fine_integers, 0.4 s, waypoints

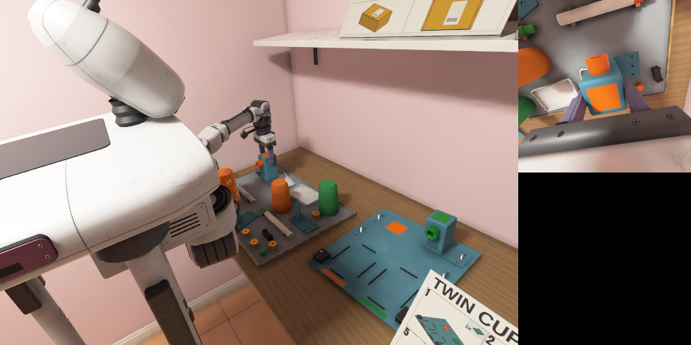R 662 496 947, 0 0 -100, 0 100 0, 58. Base. Camera 141 -529 1508, 37 80 -48, 86 -48 -15
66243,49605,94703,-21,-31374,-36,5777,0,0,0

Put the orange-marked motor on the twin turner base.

74221,37225,97349,724,-31369,40,4776,-24,24,2
